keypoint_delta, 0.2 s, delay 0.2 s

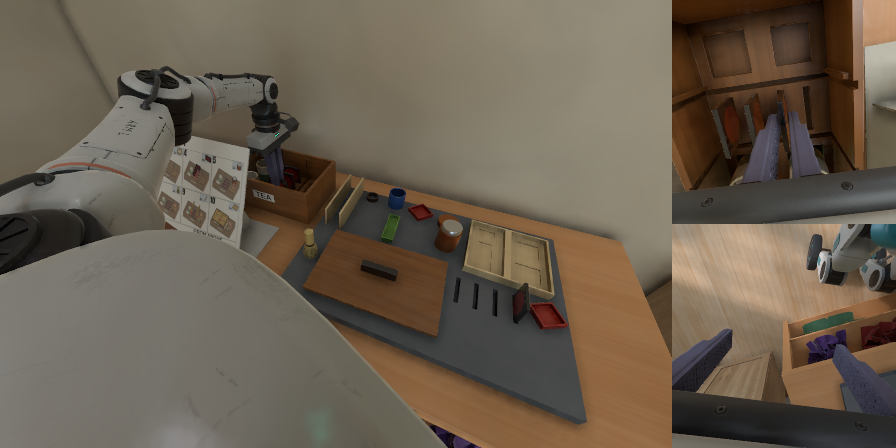R 366 228 -229, 0 100 0, -66 0 76, 128. L -175 468 673, 0 100 1, -41 0 -91, 13. Base. Head 49 44. Camera 531, 0 69 72, 100 0 0

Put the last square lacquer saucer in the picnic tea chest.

L500482500 B500500500
